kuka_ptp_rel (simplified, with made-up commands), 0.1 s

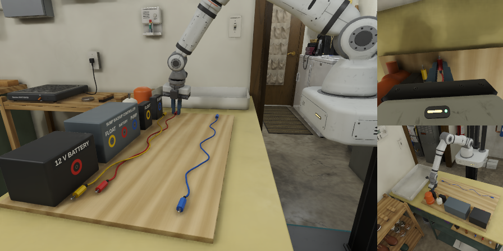R joints 12 53 92 -19 29 97, 657 -165 29, 11 -18 -98, -99 4 -12, 13. Torso joints 543. Base. Camera 410 803 308, 18 -93 -33, -98 -19 -2

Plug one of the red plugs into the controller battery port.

PTP_REL {A1 -0.19, A2 -0.61, A3 0.45, A4 0.15, A5 0.10, A6 -0.45}
GRIP(0.0)
